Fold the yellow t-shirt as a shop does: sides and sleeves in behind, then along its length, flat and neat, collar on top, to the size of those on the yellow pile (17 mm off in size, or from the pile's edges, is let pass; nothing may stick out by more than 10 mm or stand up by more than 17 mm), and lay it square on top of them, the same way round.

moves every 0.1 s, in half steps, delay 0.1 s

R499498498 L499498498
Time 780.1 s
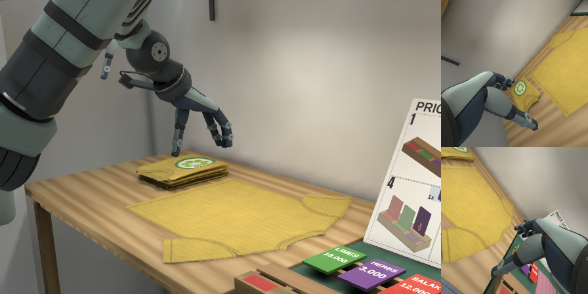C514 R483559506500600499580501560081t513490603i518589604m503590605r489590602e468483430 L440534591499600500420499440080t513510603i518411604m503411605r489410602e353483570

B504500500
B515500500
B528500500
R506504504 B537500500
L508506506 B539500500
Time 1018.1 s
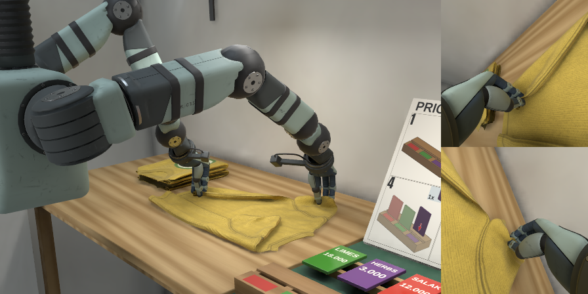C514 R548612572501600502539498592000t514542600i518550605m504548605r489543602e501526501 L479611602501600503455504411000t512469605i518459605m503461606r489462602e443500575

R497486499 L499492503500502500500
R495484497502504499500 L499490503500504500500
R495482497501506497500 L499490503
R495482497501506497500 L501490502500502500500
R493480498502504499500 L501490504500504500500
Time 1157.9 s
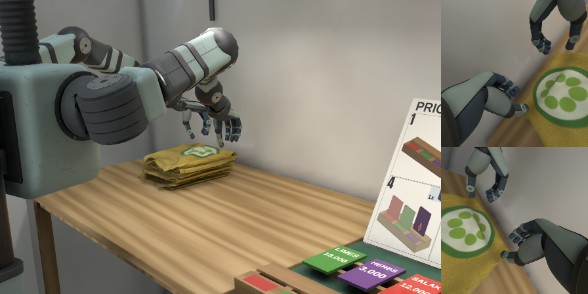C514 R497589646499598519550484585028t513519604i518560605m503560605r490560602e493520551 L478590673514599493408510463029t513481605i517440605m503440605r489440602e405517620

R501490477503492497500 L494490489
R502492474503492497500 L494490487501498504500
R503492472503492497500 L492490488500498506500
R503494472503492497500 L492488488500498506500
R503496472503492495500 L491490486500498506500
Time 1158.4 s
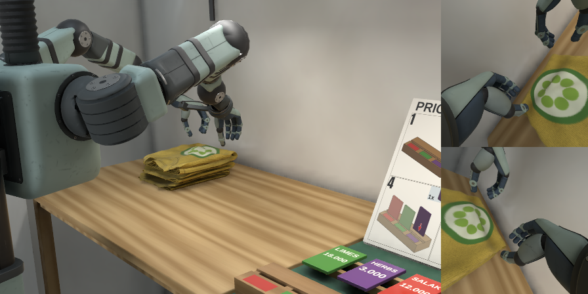C514 R498587640500598521544481588028t513519604i518560605m503560605r490560602e499516544 L476587671509599493407506463029t513481605i517440605m503440605r489440602e406512618

R501496470504490494500 L489492487500498506500
R501496466505490496500 L489492485
R503498465505490496500 L489492485501498504500
R503498465505488496500 L489494485502498506500e512492485
R504502463505488496500 L489494485502498506500
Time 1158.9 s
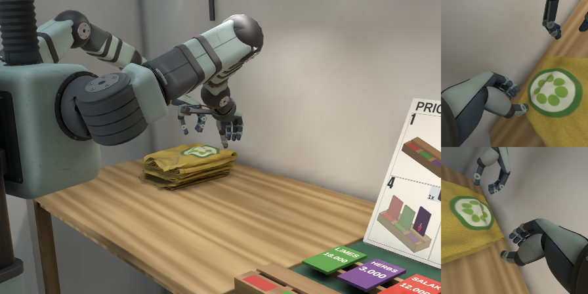C514 R499586632502597525535476590028t513519604i518560605m503560605r490560602e505514536 L473585668504600493408501461029t513481605i517440605m503440605r489440602e407507615

R504506463507488496500 L488496483499498504500
R504508463507488496500 L487496481499498504500
R504510461507488496500 L485498482501498504500
R504512461507488496500e526520459 L485496482501498504500
R506514460507488496500 L483496480501498504500
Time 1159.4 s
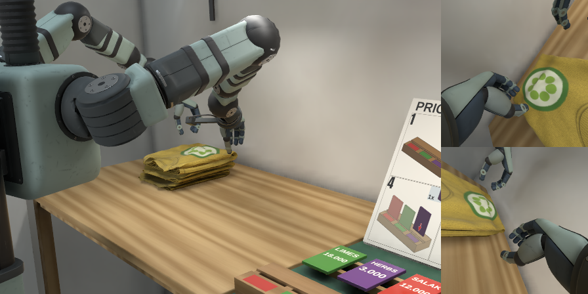C514 R500588622503595531523469592028t513519604i518560605m503560605r490560602e512515525 L470585664500600494409498459029t513481605i517440605m503440605r489440602e409502610

R506516462507486496500 L483496480501498504500
R504518463507486496500 L483498482501498504500
R504518463508488497500 L483498482501498504500
R504520463508488497500 L483498480501498504500
R504520463508488497500 L483496482
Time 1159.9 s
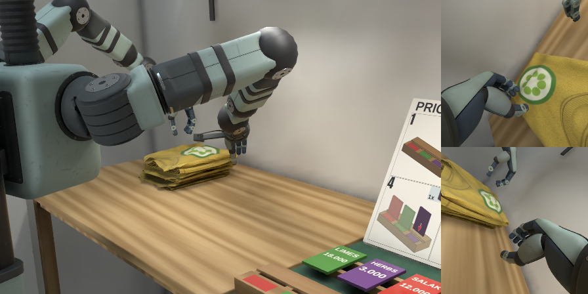C514 R502593612502592538511462592028t513519604i518560605m503560605r490560602e518521513 L466584659497600495410495457029t513481605i517440605m503440605r489440602e409497605

R503518465508488497500 L483498482501498502500
R504518469508488497500 L484498484501496502500
R503518472508490497500 L487500486
R502516474506492500500 L489498487501498502500
R501514477506492500500 L489498487
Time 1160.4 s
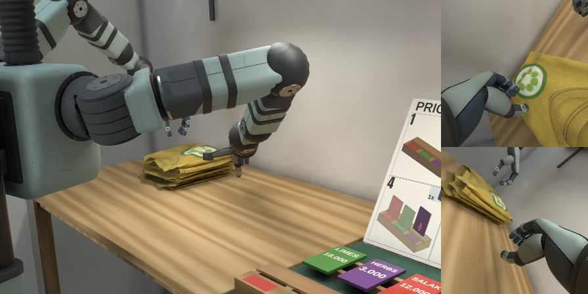C514 R503598604500589545500455589028t513519604i518560605m503560605r490560602e521527503 L462584655495600496411494455029t513481605i517440605m503440605r489440602e410493601

R502506487 L491500492503500501500
hold
R497500499 L496498501500500500500
hold
L497500499t500501499i500499500m500498500r500498500
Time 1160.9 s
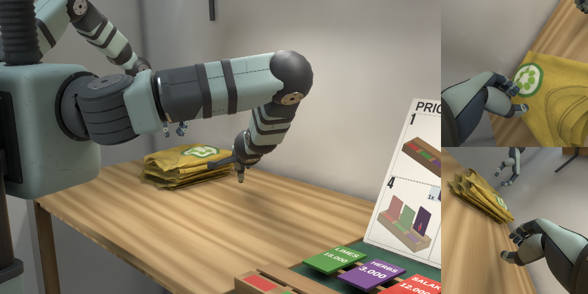C514 R504600601498588547497453588028t513519604i518560605m503560605r490560602e521529500 L461584653494600497411493455029t513481605i517440605m503440605r489440602e410492599

L499500496500508500500t500505499i500495500m500495500r500495500
L500500494500516500500t500508499i500492500m500491500r500491500
R498498501 L500500494499520498500t500511500i500489500m500489500r500490500
L500500494499522498500t500512500i500489500m500489500r500489500
L502502493502524499500t500512500i500489500m500489500r500489500
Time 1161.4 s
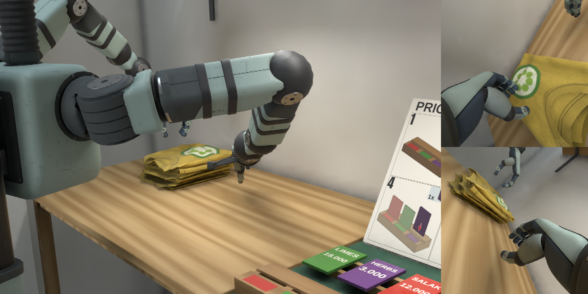C514 R504600601498588547497453588028t513519604i518560605m503560605r490560602e521529500 L462584653494600497407493464043t512488604i517433605m503432605r489432602e409493601

L502502493502526499500t500512500i500489500m500489500r500488500
R497498499 L501500491499526498500t500512500i500491501m500488500r500488500
L501502491499528498500t500512499i500491500m500488500r500488500
L501504491500530500500i500493499
L501504491500530500500i500495499
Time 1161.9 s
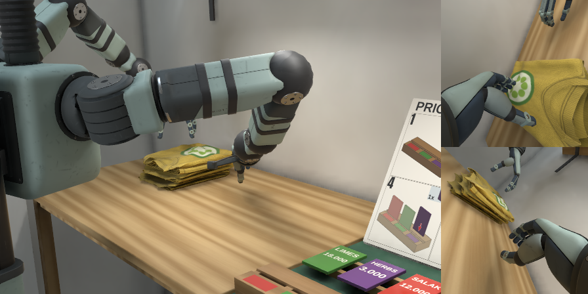C514 R504600601498588547497453588028t513519604i518560605m503560605r490560602e521529500 L463585651495600499401495487079t512507604i518416606m503415605r489414602e408495605

L502504493499532498500
L502504493499532498500
L501504491499532498500
L501504491499532498500
L501506491499534498500
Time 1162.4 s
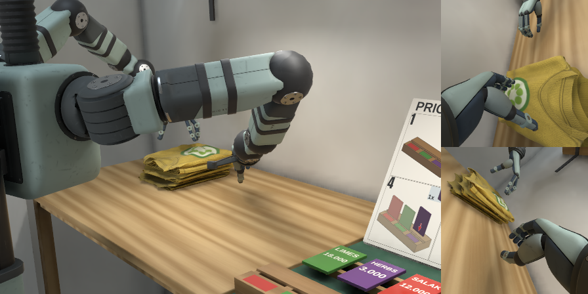C514 R504600601498588547497453588028t513519604i518560605m503560605r490560602e521529500 L464586649496600501402496518080t512510603i518413605m503411605r489410602e407501611

L502506493499534498500
L502506493499536498500
L502506493499538498500
L502508493499538498500
L501508491499536498500
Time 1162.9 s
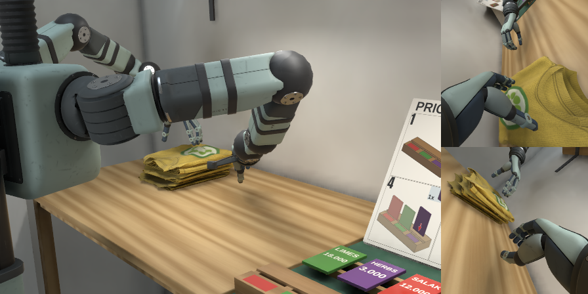C514 R504600601498588547497453588028t513519604i518560605m503560605r490560602e521529500 L465588647498600501413498549080t512511603i517413605m503411605r489410602e406511618

L499510492499534498500
L498510494499532498500
L499510496497524499500
L497510497497518499500
L496510495500512500500
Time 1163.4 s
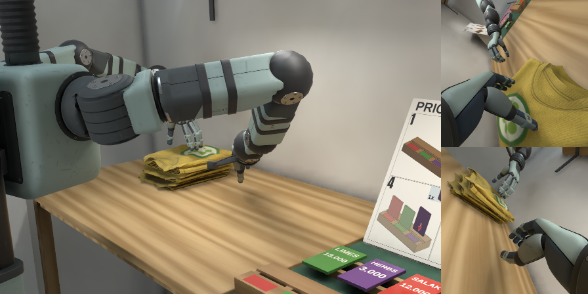C514 R504600601498588547497453588028t513519604i518560605m503560605r490560602e521529500 L466591646500600500432500574080t512511603i517413605m503411605r489410602e404527624

L496510495500508500500
L496512495499506498500
L497514497
L497512497500502500500
L497512497498502501500
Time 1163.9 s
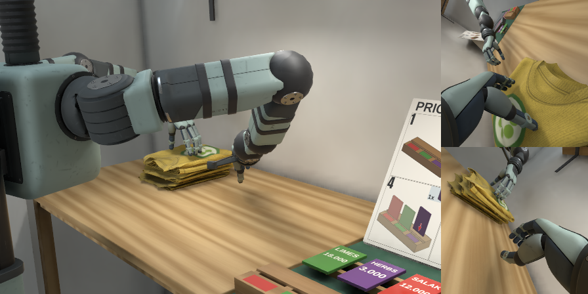C514 R504600601498588547497453588028t513519604i518560605m503560605r490560602e521529500 L466594646501600500438501579080t512511603i517413605m503411605r489410602e404533625

L497512497
L497512497499502498500
L497510497
L497508497
hold
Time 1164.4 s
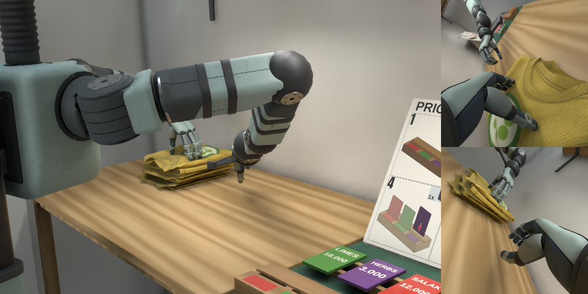C514 R504600601498588547497453588028t513519604i518560605m503560605r490560602e521529500 L466598646501600499440501580080t512511603i517413605m503411605r489410602e404537625

hold
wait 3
L494500496
L492500496
hold
hold
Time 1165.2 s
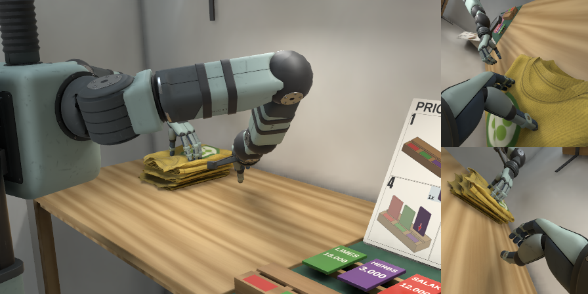C514 R504600601498588547497453588028t513519604i518560605m503560605r490560602e521529500 L466599646501600499440502580080t512511603i517413605m503411605r489410602e404537625

hold
L497502497
L497506497
hold
L496502495
Lt501500500i500497499
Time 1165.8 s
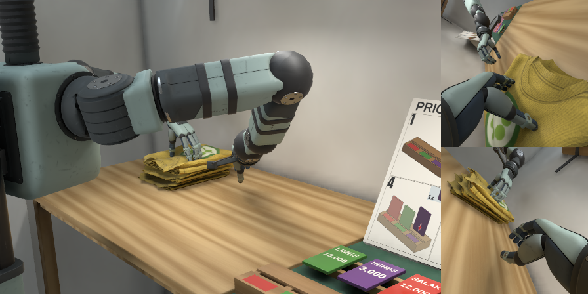C514 R504600601498588547497453588028t513519604i518560605m503560605r490560602e521529500 L466599646501600499440502580080t512511603i517413605m503411605r489410602e404538625

hold
hold
L497502497i501498499
L497504497i501500500
L495504497
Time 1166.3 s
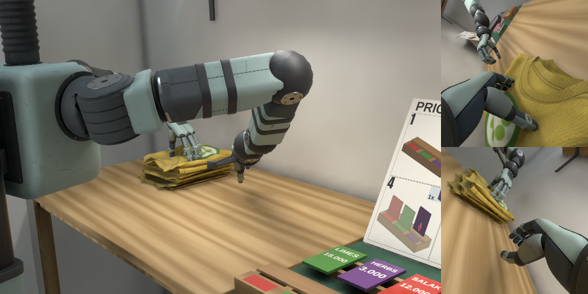C514 R504600601498588547497453588028t513519604i518560605m503560605r490560602e521529500 L466600646501600499440501580080t512511603i518410604m503411605r489410602e404538625

Li500499500
Lt501499500m500499500
hold
hold
L494502496
L492502494i500501500
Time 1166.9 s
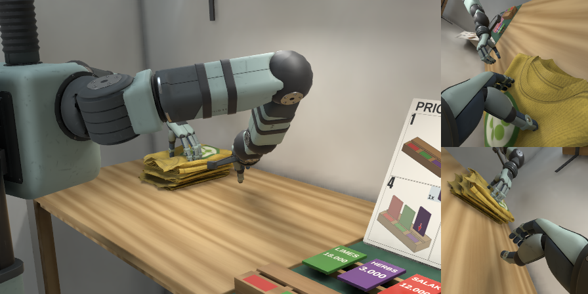C514 R504600601498588547497453588028t513519604i518560605m503560605r490560602e521529500 L466600646501600499440502580080t513511603i518410604m503410605r489410602e404538625

L490502491t501499500
L490502491
L489500491t502498500m501501500
L489500491t502498501m502501501e501500502
L489502491t502497501e501504502
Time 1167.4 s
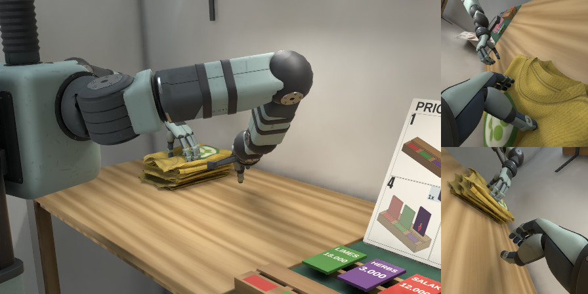C514 R504600601498588547497453588028t513519604i518560605m503560605r490560602e521529500 L465600645501600499439502579080t512510603i518411604m503410605r489410602e404536625

L491502492t502497501
L491500492t502496501
Li500501500
L494502496
Lt502499500i500501500m501501500
